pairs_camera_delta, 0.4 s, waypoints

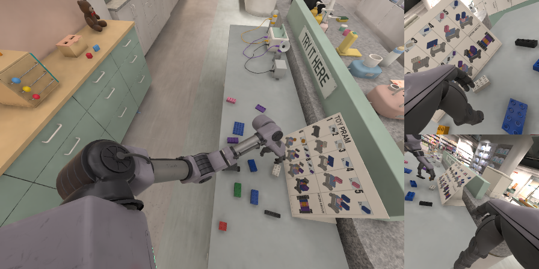R 345 530 348, 1 30 95, 76 -63 19, 96, tips 15 -12 123, 26 105 124, 5 106 125, -16 106 122, -40 102 103. L 342 118 756, 0 54 84, -88 -40 25, 56, tips 15 -11 124, 24 -82 126, 5 -82 125, -11 -40 66, -27 -38 59. Base. Head 68 57. Camera 770, 0 -54 -84

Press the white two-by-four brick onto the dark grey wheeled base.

R: position x=+0 y=+0 z=+0 | L: position x=+28 y=+17 z=-11 rotation rx=+0.0 ry=+0.9 rz=+1.4 grip=-11 thumb thumb_x=+0 thumb_y=-5 thumb_z=+0 index index_x=+0 index_y=+6 index_z=+0 middle middle_x=+0 middle_y=+6 middle_z=+0 ring ring_x=+0 ring_y=+0 ring_z=+0 little little_x=+0 little_y=+0 little_z=+0
